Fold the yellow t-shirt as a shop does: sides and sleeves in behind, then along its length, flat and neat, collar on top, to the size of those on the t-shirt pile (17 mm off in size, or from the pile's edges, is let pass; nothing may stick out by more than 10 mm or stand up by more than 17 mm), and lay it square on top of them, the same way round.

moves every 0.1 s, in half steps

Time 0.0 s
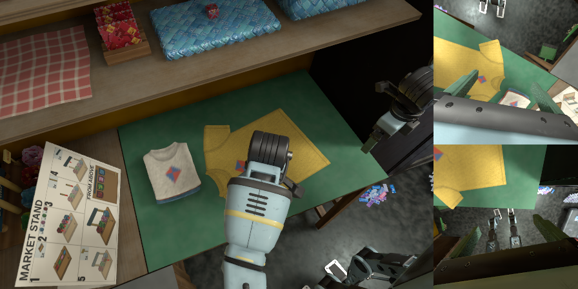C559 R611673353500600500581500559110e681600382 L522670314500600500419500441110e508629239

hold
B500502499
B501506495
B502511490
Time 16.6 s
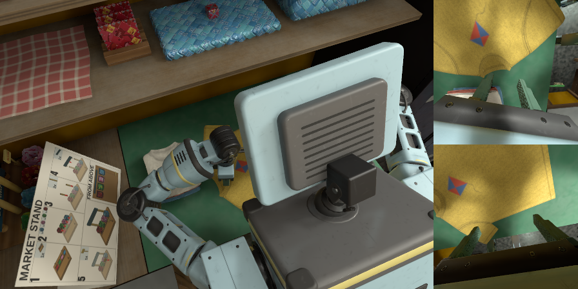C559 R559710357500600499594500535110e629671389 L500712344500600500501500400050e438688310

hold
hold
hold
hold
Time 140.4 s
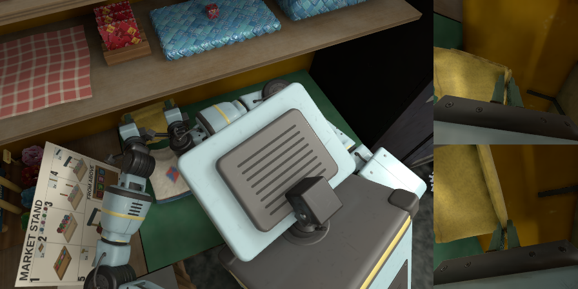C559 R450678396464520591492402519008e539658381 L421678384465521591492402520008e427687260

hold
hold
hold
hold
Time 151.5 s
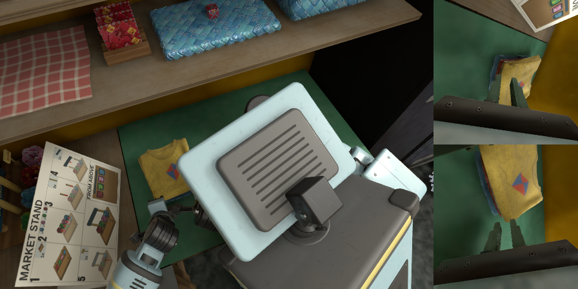C559 R476719334477574563475433570020e526651363 L446718324477574563475433570020e424691220

R502480494485500493500 L502480494485500493500
R501482496488500496500 L500482497488500496500
R501488498492500497500 L501488498491500498500
R500492500496500499500 L501494498494500498500
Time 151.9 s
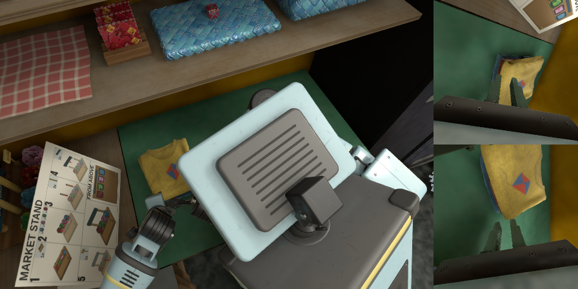C559 R477715334480580556473441576020e528650367 L446714322480580556473440576020e423688224

L500496500
R500500500
hold
hold
R499498504498500499496 L499498504500500500496
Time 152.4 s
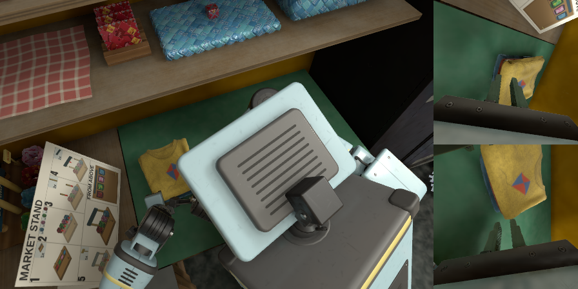C559 R477714334480581555473441576020e528650367 L446714322480581555473442576020e423687225

R495494509 L495496509
R492488517498500499496 L492490517498500499500
R489484527497500498500 L489484524496500499500
R486478537494500498500 L485478536494500498500
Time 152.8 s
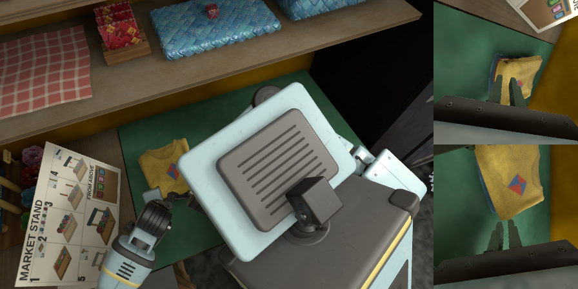C559 R475712337481582554472443577011e530649369 L445712326481582554473443577016e423687229

R481476544491500498500 L481476544492498497496
R481480548492500497500 L481478548492498497500
R480484553492500497500 L479482550492500497497
R478490551491500498503e523496523 L478490551491500498500
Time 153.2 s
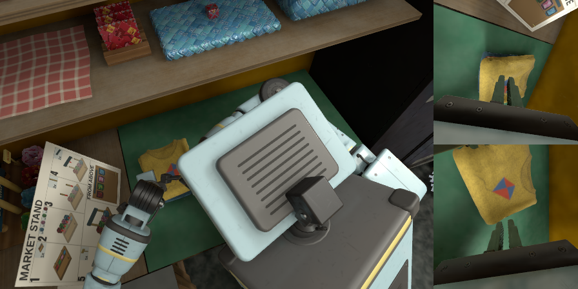C559 R471708348483586549471448580011e535649375 L440707336483586549471448580007e423684241

R477496553490498497500 L477496553490500497500e504484554
R478498554491498495496 L477498553491498495500
R478500554491498495500 L477500553492498497500
R478500554490500497496 L478502551490498497500
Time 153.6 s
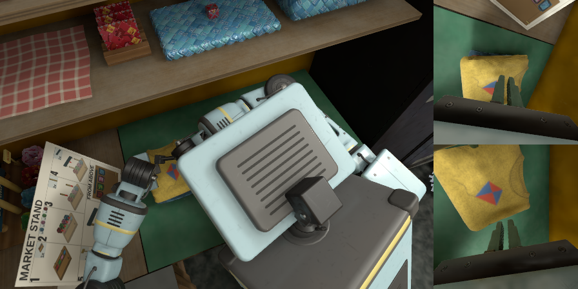C559 R466707359485590542468455584011e539650379 L435706348485589542469455584007e424681254

R478500551490500497500 L481500548490498497500
R481500544492498497500 L484500541492498497500
R487500533494498498500 L486500532496500499500
R491500521 L488500521497500500500
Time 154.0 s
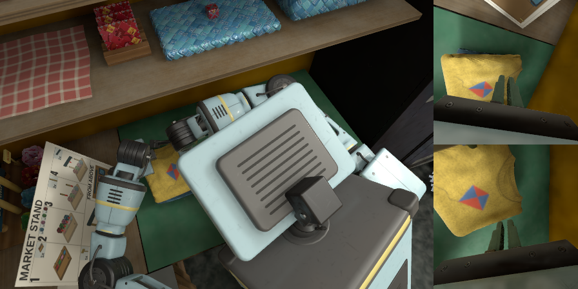C559 R462707369487592536467462586009e540653381 L431707357486592536467462586007e428679264

R495500514497500500500 L493500512
L498498506498500499500
R499500502
L500500500
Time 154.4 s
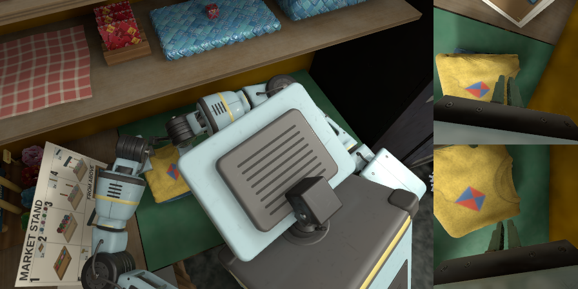C559 R461707371487593534467463587009e540653382 L431706359487593535467463587007e429678267

hold
hold
R502500494 L502500494
R505500486498500499500 L505500486
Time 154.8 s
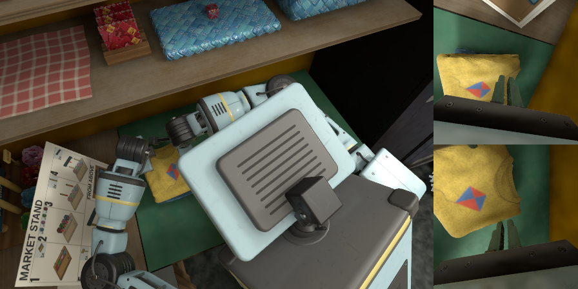C559 R461707370487593534467463587009e540654382 L431707358487593535467463587007e428679266

R510500475497500498500 L510500475496498499500
R514502463494500498500 L514502463492500497500
R519506449491500498500e497498498 L521504450492500497500
R524508440490500497500e495498496 L524508440490500497500
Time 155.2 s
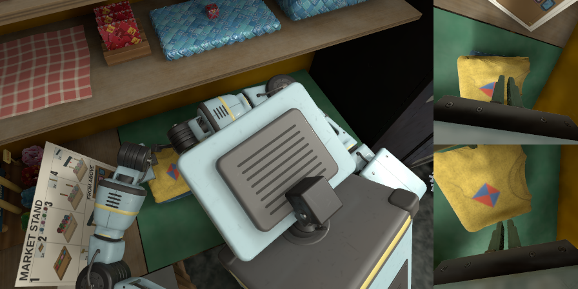C559 R465708361488595530466468589009e540653381 L435707349488595530466468588007e427679261

R523512437489500494500e492504494 L525512438486500495500
R523516437486500495500e494506495 L525516438486500495500
R521516440486500495500 L524518440486500495500
R521514443486500495500 L521516443485500493500
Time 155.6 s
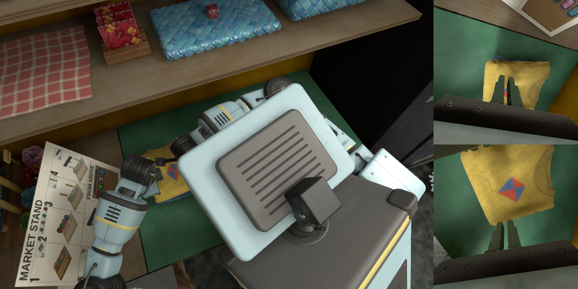C559 R470711347492598521465478591009e539654380 L440711335492598521465478591007e424681254

R522524446483500492500 L521522443483500492500
R520530447482500494500 L523528444483500492500e495502474
R517534452482500494500 L519534452482500494500e496494476
R515536461485500493500 L515534461484500495500e497490485
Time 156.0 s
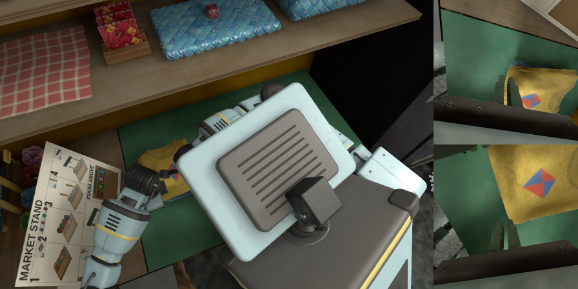C559 R474717336497600508464491593009e537659380 L444717324496600508464491593007e423681248

R510538477488500496500 L510538475486500495500e497500488
R505538491490500497500 L504538488491500495500
R500538497492500497500 L501538496492500497500
R500538497494500498500 L501536498494500498500
